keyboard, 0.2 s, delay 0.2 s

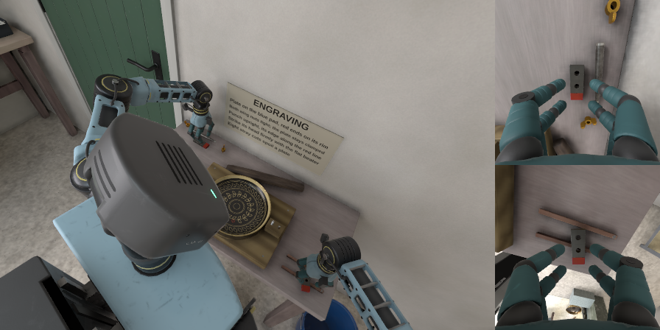R 301 792 201, 0 100 0, 98 0 -20, 34, tips 19 -25 131, 19 25 131, -19 25 131, -19 -25 131. L -95 801 763, 0 100 0, 53 0 85, 33, tips 18 25 131, 19 -25 131, -19 -25 131, -19 25 131. Base. Camera 855, 10 79 61, 99 -13 0

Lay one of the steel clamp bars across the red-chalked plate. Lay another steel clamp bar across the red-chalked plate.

R> f11 L> f12 s1
